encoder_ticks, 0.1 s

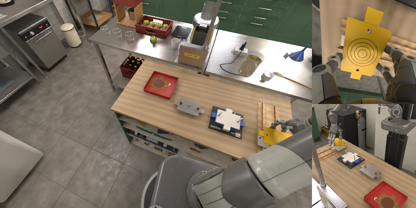R joints 51 47 3 90 -15 48 -65, 469 -452 950, 2 0 -100, 99 11 2, 146, tips 0 -73 176, 30 62 179, 0 96 176, -30 48 178. Torso joints 873. Base. Camera 8 174 1730, 53 14 -83, 26 -97 0
2623,2588,2085,3075,1876,2598,1304,146,0,-73,176,30,62,179,0,96,176,-30,48,178,873,0,0,2048

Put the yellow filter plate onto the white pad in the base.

2613,2550,2085,3087,1870,2631,1303,130,0,-55,177,30,45,179,0,96,176,-30,32,176,873,0,0,2048
